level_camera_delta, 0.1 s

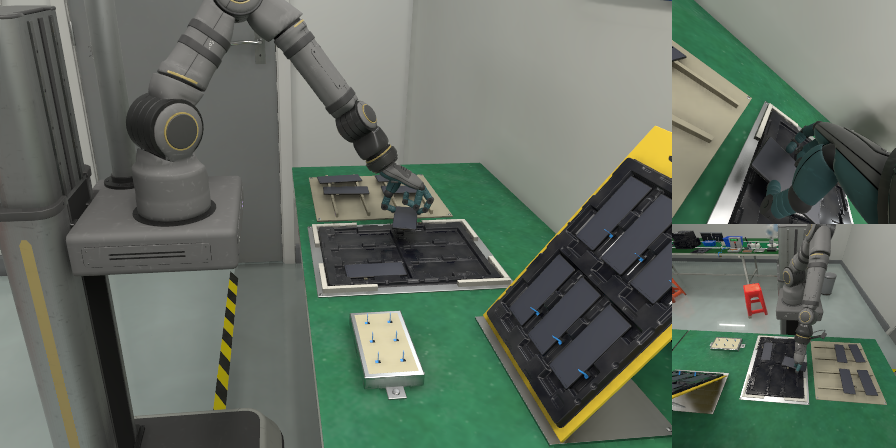R 147 459 1050, 0 100 0, 98 1 -20, 27, tips 13 13 91, 14 66 92, 6 38 53. Base. Camera 497, 0 42 91, 100 -1 0

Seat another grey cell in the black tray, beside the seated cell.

R491499463499558499485t500509498i501490497m500500500 B500500500
